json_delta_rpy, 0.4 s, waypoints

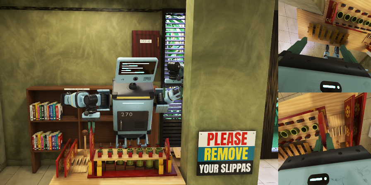R 532 -294 1020, 7 1 -100, 0 -100 -1, 11. L 430 266 1233, 0 0 -100, 0 -100 0, 110. Base. Camera 2088 -91 1538, -98 7 -17, 7 100 1

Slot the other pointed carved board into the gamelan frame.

{"right": {"position": {"x": 6.4, "y": -0.4, "z": -8.4}, "rotation": {"roll": 0.3, "pitch": 2.4, "yaw": 0.0}, "grip": 0.00}, "left": {"position": {"x": -1.0, "y": 0.1, "z": 0.8}}, "base": {"forward": -0.1, "left": 0.4, "turn_left": 0.0}}
